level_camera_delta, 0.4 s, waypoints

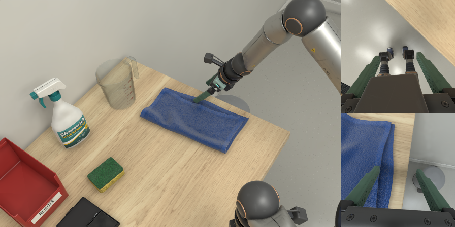R 29 926 843, -51 80 31, 51 0 86, 80. L 93 792 261, 0 100 0, -16 0 99, 80. Camera 963, -7 77 63, 100 9 0

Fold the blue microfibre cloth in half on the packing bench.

R599492441500500500500 L500500500500500500500
